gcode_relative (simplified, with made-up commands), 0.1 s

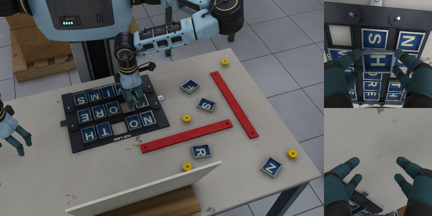R 438 -241 78, 0 0 -100, -48 -88 0, 65, tips 19 -41 131, 19 41 131, -19 41 131, -19 -41 131. L 285 129 63, 0 2 -100, 97 26 1, 55, tips 19 35 131, 19 -36 131, -19 -36 131, -19 36 131. Base. Camera 1016 137 900, -62 8 -78, 13 99 0

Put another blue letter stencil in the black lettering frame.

T1 G91 G1 X0.0 Y0.0 Z0.0 A0.0 B0.0 C0.0 S65.7
T2 G91 G1 X-0.8 Y-1.5 Z-0.5 A0.0 B0.0 C0.0 S40.2
